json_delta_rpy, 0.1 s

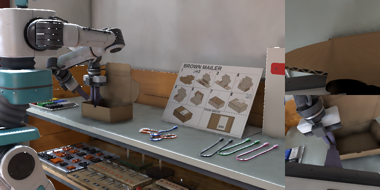R 422 95 99, 76 17 -63, -13 -91 -40, 0. L 487 112 31, 0 -1 -100, 3 -100 1, 9. Base. Camera -577 -1350 393, 68 72 -16, 72 -69 0

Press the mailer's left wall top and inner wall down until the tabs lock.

{"right": {"position": {"x": 0.2, "y": 0.5, "z": 0.0}, "grip": 0.03}, "left": {"rotation": {"roll": -0.2, "pitch": 0.1, "yaw": 0.0}, "grip": 0.05}}
